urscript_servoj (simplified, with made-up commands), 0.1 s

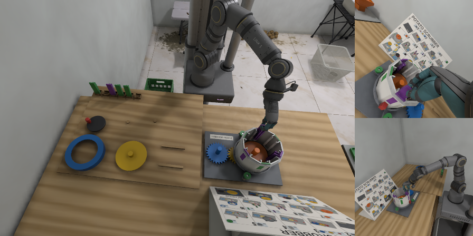R joints -46 6 -10 99 -31 49 54, 468 222 1026, 2 -1 -100, 100 -7 2, 0, tips 12 33 105, 20 45 105, 5 46 105. Torso joints 479. Base. Camera 830 -87 1621, -53 -4 -85, -8 100 0
servoj([-0.8016, 0.0980, -0.1829, 1.7299, -0.5347, 0.8498, 0.9507])
rq_move(255)
set_thumb([0.012, 0.033, 0.105])
set_index([0.020, 0.045, 0.105])
set_middle([0.005, 0.046, 0.105])
set_torso([0.479])
set_base([0.000, 0.000, 0.0000])

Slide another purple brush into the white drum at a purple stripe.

servoj([-0.8026, 0.1114, -0.1843, 1.7870, -0.5651, 0.7883, 0.9995])
set_thumb([0.015, 0.052, 0.097])
set_index([0.018, 0.037, 0.101])
set_middle([0.004, 0.037, 0.100])
